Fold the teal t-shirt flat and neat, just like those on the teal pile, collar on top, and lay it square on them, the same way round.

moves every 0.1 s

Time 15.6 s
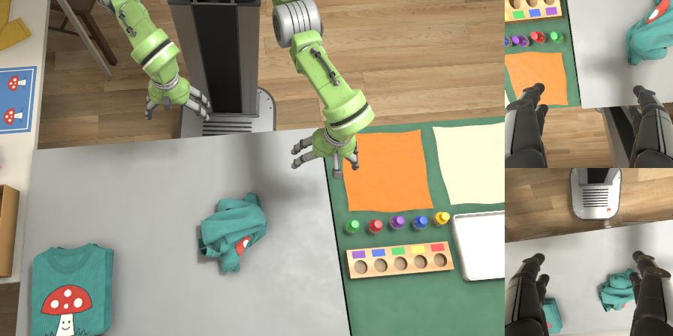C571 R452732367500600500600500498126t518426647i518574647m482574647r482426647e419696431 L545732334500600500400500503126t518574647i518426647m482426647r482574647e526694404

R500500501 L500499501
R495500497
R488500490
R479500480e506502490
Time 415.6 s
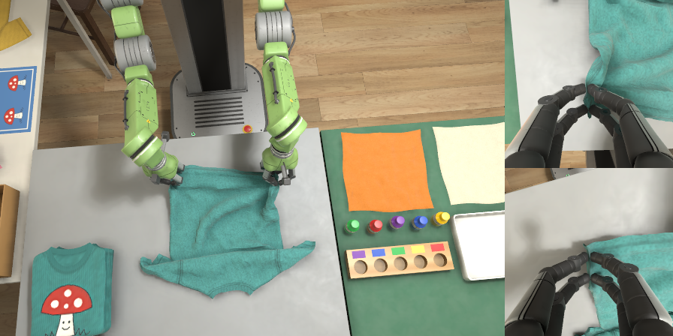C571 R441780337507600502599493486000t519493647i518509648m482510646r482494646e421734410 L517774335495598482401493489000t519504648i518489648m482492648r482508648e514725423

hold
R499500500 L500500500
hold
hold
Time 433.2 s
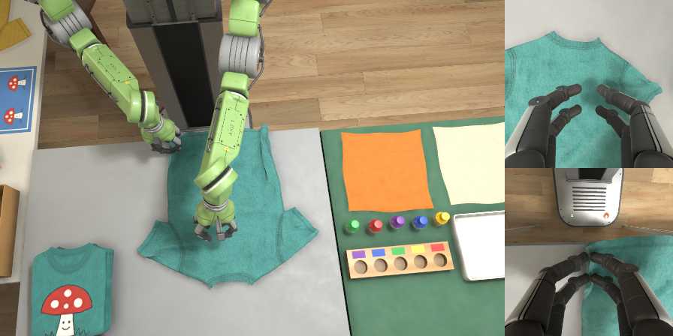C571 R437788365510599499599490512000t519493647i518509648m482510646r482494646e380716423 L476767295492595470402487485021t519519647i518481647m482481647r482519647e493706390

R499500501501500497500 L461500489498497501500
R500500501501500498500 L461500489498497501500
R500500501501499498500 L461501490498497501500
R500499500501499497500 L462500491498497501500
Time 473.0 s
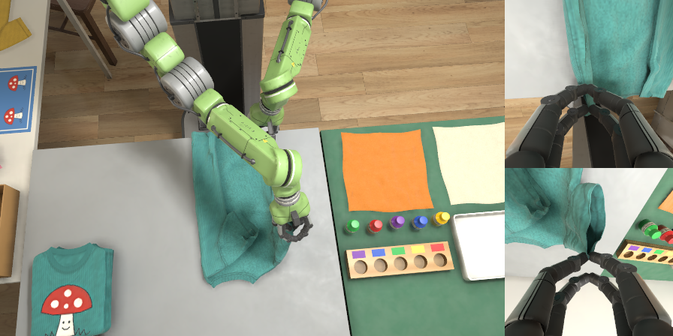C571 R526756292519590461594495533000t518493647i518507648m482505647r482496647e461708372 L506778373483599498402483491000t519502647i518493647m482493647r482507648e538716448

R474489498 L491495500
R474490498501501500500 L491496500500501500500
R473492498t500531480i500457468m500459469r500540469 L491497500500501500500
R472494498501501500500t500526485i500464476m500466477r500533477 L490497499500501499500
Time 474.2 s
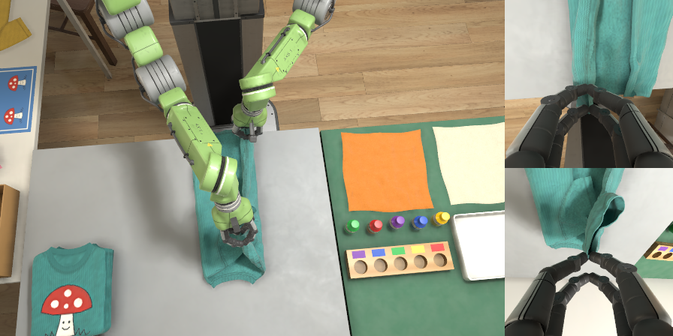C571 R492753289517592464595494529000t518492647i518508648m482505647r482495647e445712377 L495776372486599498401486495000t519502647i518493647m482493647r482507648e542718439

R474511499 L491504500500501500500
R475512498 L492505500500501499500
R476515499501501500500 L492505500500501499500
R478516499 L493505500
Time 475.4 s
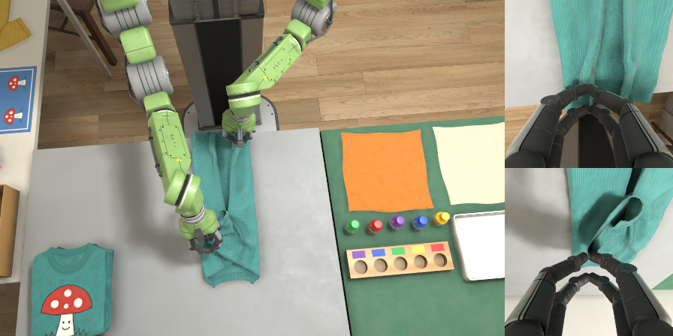C571 R471771287514593466597494525000t518492647i518508648m482505647r482495647e437718381 L488783371488599499401488498000t519502647i518493647m482493647r482508648e541720433

hold
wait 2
L500499500
R501499500
hold
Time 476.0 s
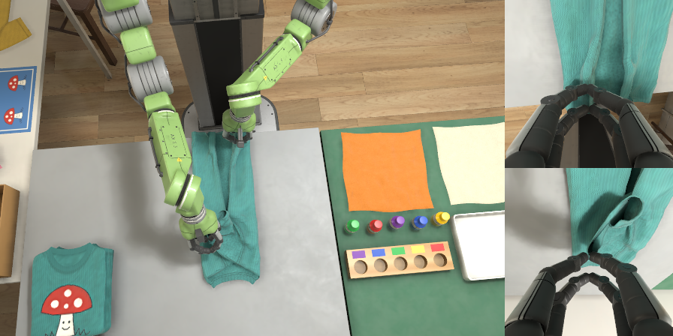C571 R471771287514593466597494525000t518492647i518508648m482505647r482495647e438718381 L488782371488599499401488498000t519502647i518493647m482493647r482508648e541720433

R500499501
L500500501
hold
Lm500544465
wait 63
R498503501500500499500 L499501501499501500500
R496508501 L499502501
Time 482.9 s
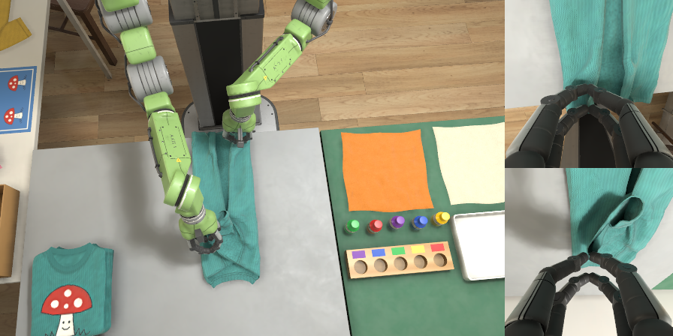C571 R471772287515593466597493525000t518492647i518508648m482505647r482495647e437718381 L488783371489599499401489499000t519502647i518493647m482493648r482507648e541720433

R495514501501501500500 L497504501
R495519502 L496506500500501499500
R496520501500501500500 L496508500
R496520501500501500500 L497508500
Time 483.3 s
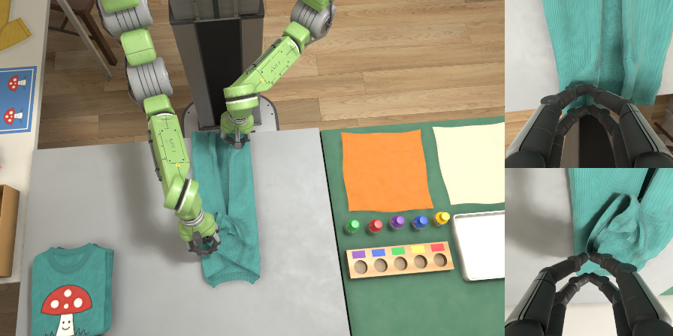C571 R469780287514593467597493524000t518492647i518508648m482505647r482495647e437719381 L487786370489599499401489500000t519502647i518493647m482493648r482507648e541721432

R497516501 L498507501499501500500
R499512502 L498506501
R500506501500500500500
L500501501500500500500
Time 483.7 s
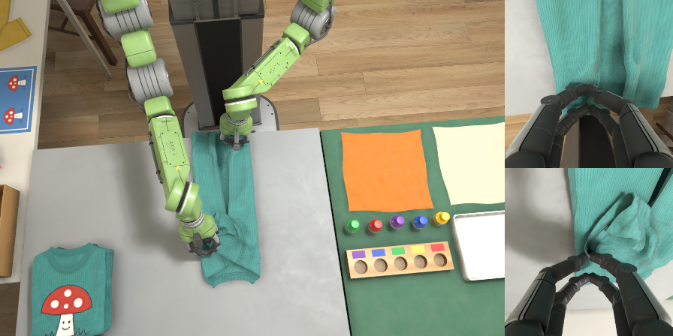C571 R468784287514593467597493523000t518492647i518508648m482505647r482495647e437720381 L486788371490599498401490501000t519502647i518493647m482493648r482507648e541721431

hold
hold
hold
L499499501
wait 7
R499499501
Rt501513493i500481489m500483490r500517490 L499499500t500476484i500536475m500536475r500463474
R499500500t500501497i500496495m500498496r500502496 Lt500496494i500514491m500513491r500486490
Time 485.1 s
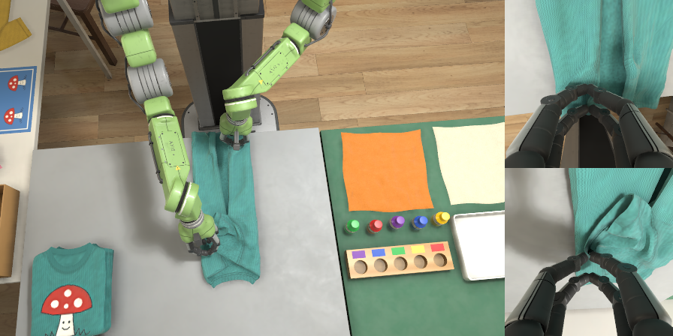C571 R468784287514593467597493523000t518493647i518508648m482505647r482495647e437720381 L486788371490599499401490501000t519502647i518493648m482493647r482507648e541721431

R499500500t500492499i500507498m500509499r500490499 L498499500500499500500t500512499i500494498m500494498r500506497
R499499501500501500500t500490500i500509499m500511500r500489500 Lt500513500i500490499m500490499r500509498
R499499501t500491501i500510501 Li500490501m500489501r500510500
Rt500497501i500505501 L499500501m500493501r500507501
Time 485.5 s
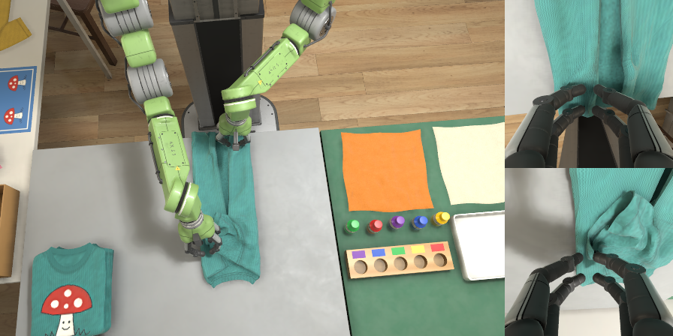C571 R468784287514593467597493523016t518483647i518515646m482515646r482485646e437720381 L485788370490599499401490500013t519515646i518486646m482485646r482515646e541721431

Lm500498501r500502501
Rt500501500
hold
hold
R493499501500499501500 L494498500501500500500
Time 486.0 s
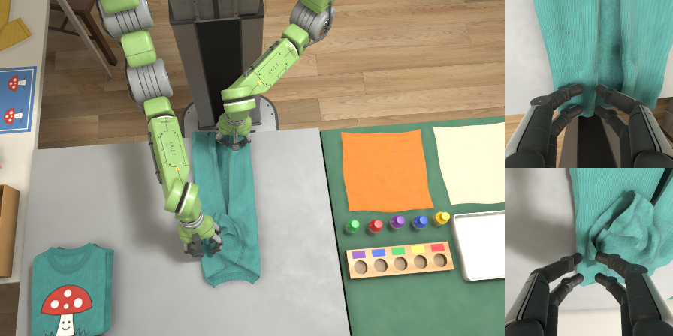C571 R468784287514593467597494523017t518484647i518517647m482517647r482484646e437720381 L485788370490599499401490500016t519516646i518484646m482483647r482517647e541721431

R486496502 L488495500
R486488503 L488487499
R489479505 L492479498
R494474507500499500500 L497473497499501501500
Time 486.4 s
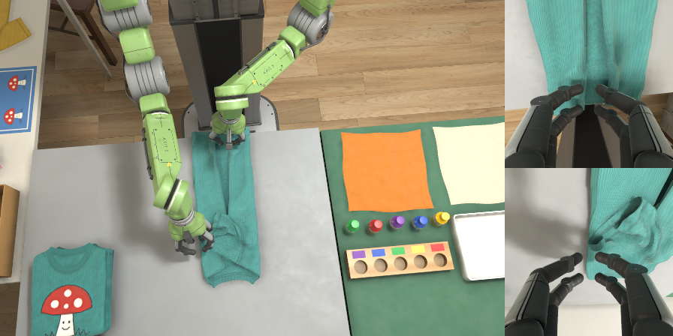C571 R463780288514593467597494523017t518484647i518517647m482517647r482484646e435720383 L481783369490599499401490500016t519516646i518484646m482483647r482517647e539721427

R499474509501498501500 L501472496498502501500
R501475509501498501500 L507474495498503501500
R502477510501497501500 L512476493498503501500
R504478512501497501500 L517477491497503501500
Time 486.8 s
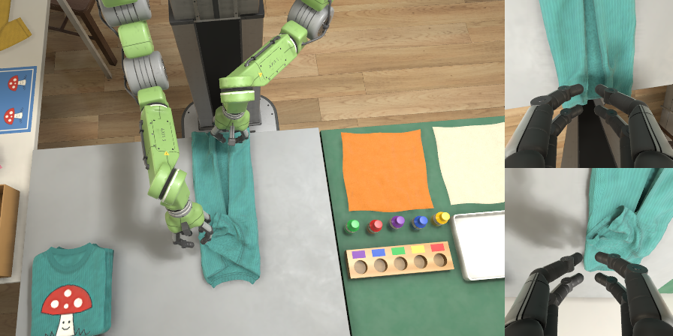C571 R463768292514594469596495527017t518484647i518517647m482517647r482484646e435718385 L484770366487599496401487505016t519516646i518484646m482483647r482517647e539719429

R505480512501497501500 L520478491497503500500
R505484511501498501500 L518483493498502500500
R505489509501499501500 L515488494499501500500
R503495506 L509494497499501500500
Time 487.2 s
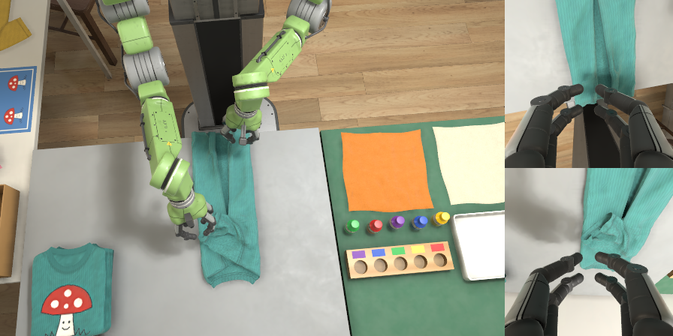C571 R465762296513595470595496530017t518484647i518517647m482517647r482484646e435717387 L492764363486599494401487508016t519516646i518484646m482483647r482517647e538717432

hold
hold
R500499500
R500499500500499500500t500497500i500502500m500502500r500497500 L500499500t500503500i500497500m500498500r500502500
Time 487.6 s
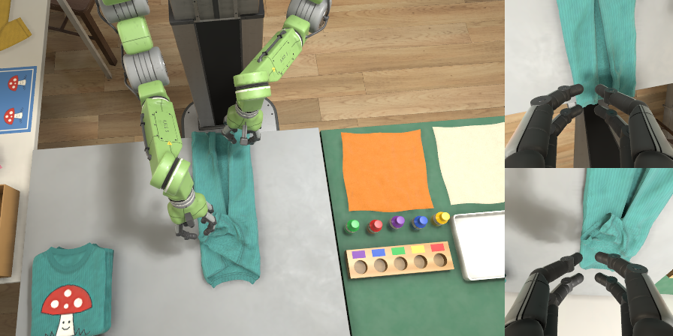C571 R465762296513595470595496530017t518483647i518517647m482517647r482483646e435717387 L492764363487599494401487508016t519516646i518484646m482483647r482517647e538717432

R499498498500497500500t500495500i500504500m500505500r500495500 L505497493499502500500t500505500i500495500m500496500r500504500
R498497495499495500500m500504500 L510495483497505501500r500504500
R498495491498492501500 L516493472495508501500
R498494489497490502500 L520492464494511501500
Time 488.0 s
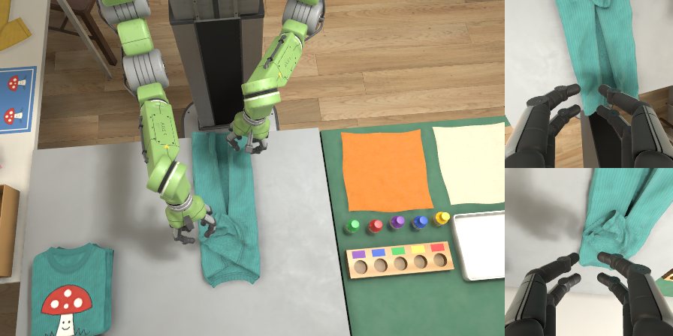C571 R464761293515594470592498538026t518479647i518521647m482521647r482479647e435716385 L497761354484598490403486518026t519521646i518479646m482479647r482521647e534718431

R498493487497489502500 L521491460493512501500
R499494487497489501500 L519491460493512501500
R499494487497489501500 L515491462493511501500
R499493487497488502500 L511491463493511501500
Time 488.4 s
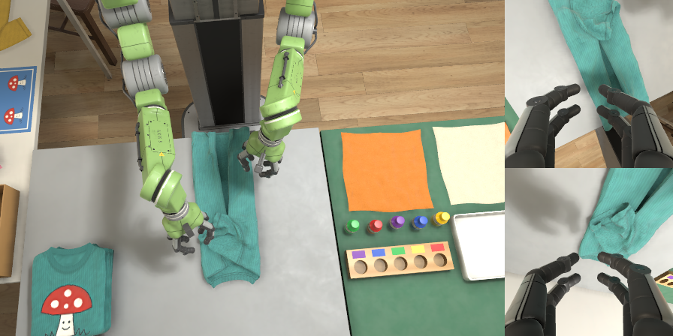C571 R464759287518593469585501553026t518479647i518521647m482521647r482479647e435715381 L504758336480597484407487536026t519521646i518479646m482479647r482521647e529720421

R499492486497488502500 L507492463493512501500
R500493486496489502500 L504493463492512500500
R502493485496489502500 L501493464492512499500
R504493484496489503500e503490486 L499493465491512498500e498506472
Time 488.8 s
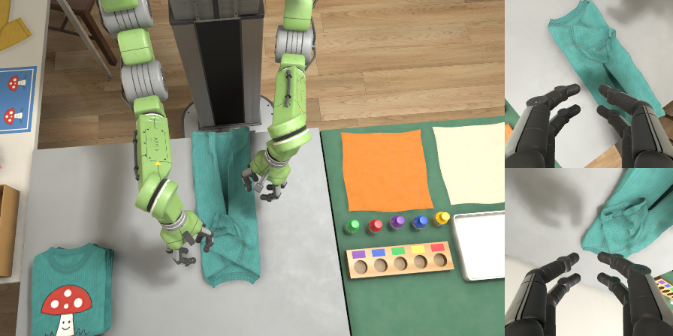C571 R464756280520592467574507567026t518479647i518521647m482521647r482479647e436713376 L506755320477595478416491553026t519521646i518479646m482479647r482521647e527720408

R506492483496489503500e503488485 L499494465491512497500
R507493484496489502500 L500494465491513497500
R507493485496488502500 L500494465491513498500
R507494487496488503500 L499494465491512498500
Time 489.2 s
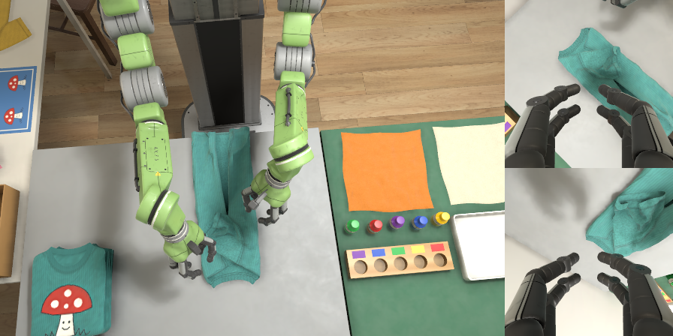C571 R467753274522592466563513576026t518479647i518521647m482521647r482479647e437709369 L505753306475593472426501567026t519521646i518479646m482479647r482521647e526722396

R507494488496489503500 L499495464491512497500
R507494490496490503500 L498495463491512497500
R507495492495489503500 L496495461491512496500
R506495493494489503500 L493496460491511496500
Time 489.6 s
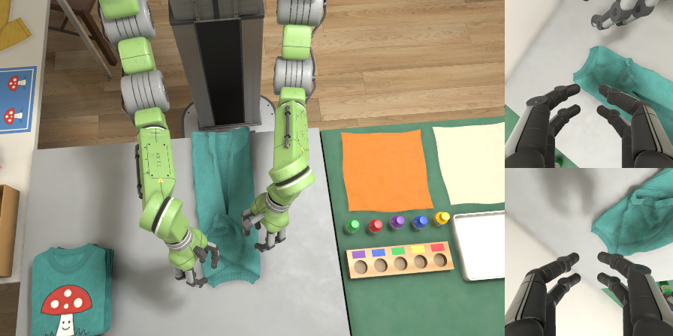C571 R470751268524590464547522585026t518479647i518521647m482521647r482479647e438707365 L504751287474590464441514579026t519521646i518479646m482479647r482521647e526719384

R506496494495489503500 L491496459491511496500
R506496495495490503500 L489496460491511496500
R504496497496492503500 L490496466492509496500
R503498499497494502500 L492497476494506497500
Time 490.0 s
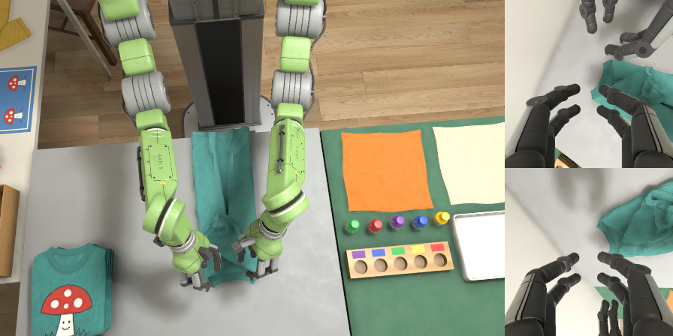C571 R473750266525589462534529589026t518479647i518521647m482521647r482479647e439706364 L500750271474587459454526585026t519521646i518479646m482479647r482521647e524715372

L496498489496503499500
R500499501499499500500 L499499498
R500498502
hold
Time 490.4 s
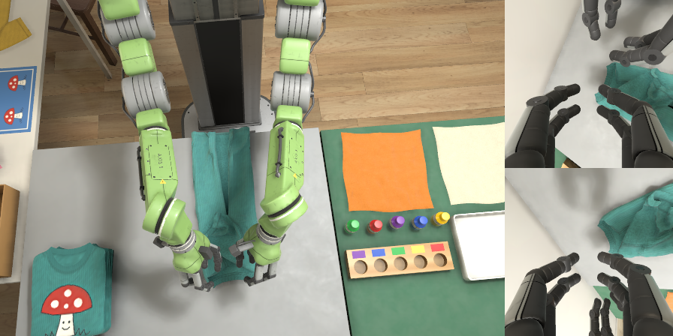C571 R473750266525589461532530590026t518479647i518521647m482521647r482479647e439707364 L499750269473586457456529585026t519521646i518479646m482479647r482521647e523714371

L500499501
hold
R500502500 L500501501
R500507501e500506498 L500507501e500507498
R500514501e500515498 L500515501e500516498
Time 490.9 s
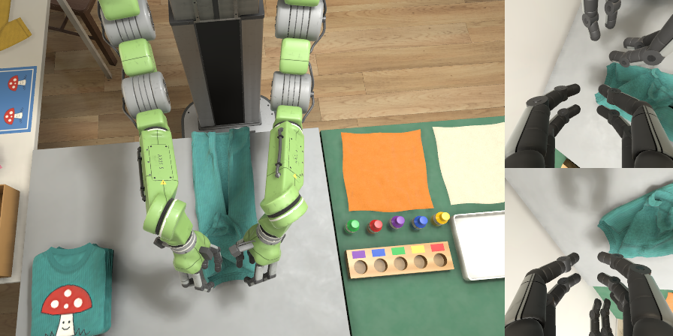C571 R473750265525589461533530590026t518479647i518521647m482521647r482479647e439707364 L499750269473586457456529585026t519521646i518479646m482479647r482521647e523715371

R500522502e500522498 L500522501e500522498
R500526501e500524499 L500526501e500523499
R500527501e500524499 L500527501e500523500
R500523501e500522498 L500523501e500523499
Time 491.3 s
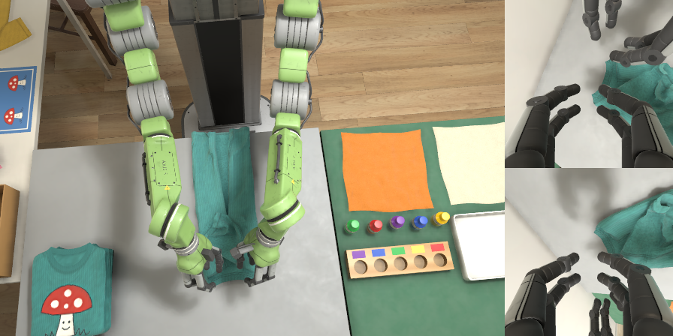C571 R473761266525589461533530590026t518479647i518521647m482521647r482479647e439718365 L499761269473586457456528585026t519521646i518479646m482479647r482521647e523725371

R500521501e500522498 L500522501e500523499
R500521501e500523498 L500521502e500522498
R500521501e500522498 L500521502e500522499
R500518501e500520498 L500517501e500521497
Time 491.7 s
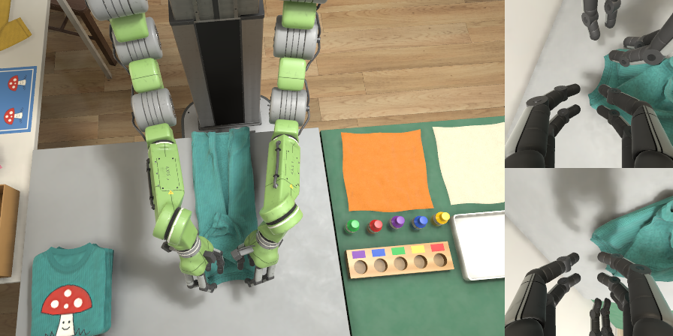C571 R473772266525589461533530590026t518479647i518521647m482521647r482479647e439727365 L499772269473586457456529585026t519521646i518479646m482479647r482521647e523735371

R500511501e500516498 L500511500e500516497
hold
R500499501
L500499502
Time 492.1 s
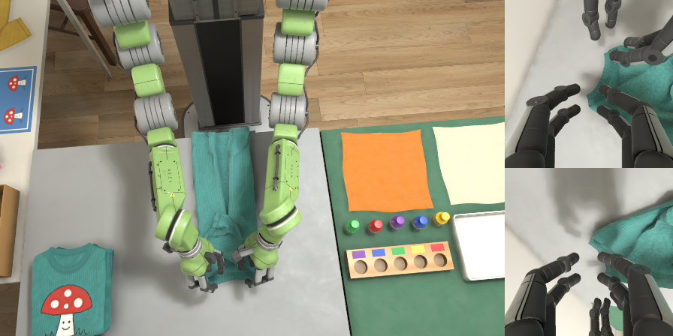C571 R473774265525589461533530590026t518479647i518521647m482521647r482479647e439731364 L499774269473586457456529585026t519521646i518479646m482479647r482521647e523739370

hold
hold
R500503499502500500500 L500503499502500500500
R500507497505501501500 L501506497505499500500
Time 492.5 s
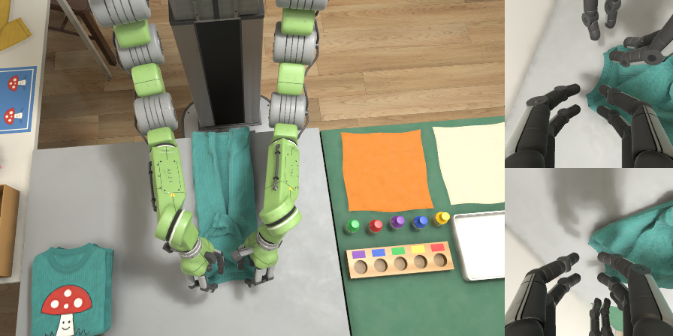C571 R473775266525589461533530590026t518479647i518521647m482521647r482479647e439731364 L499775269473586457456528585026t519521646i518479646m482479647r482521647e523739370

R500512496508502501500 L502511495508498501500
R500515495510503501500 L503514493510498502500
R500516496510503501500 L503516495511499502500
R500516498509503501500 L502515497510499502500
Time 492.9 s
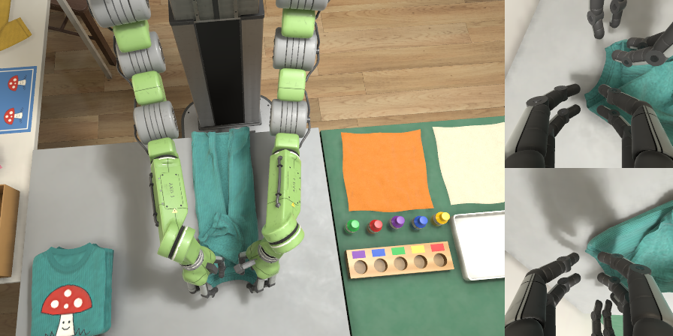C571 R473781263523594474535517592026t518479647i518521647m482521647r482479647e441727355 L500781266472591470453515587026t519521646i518479646m482479647r482521647e524734362

R500516500506502501500 L500516500506499501500
R500515501 L500515501
R500513502 L500512502
R500509502 L500509502
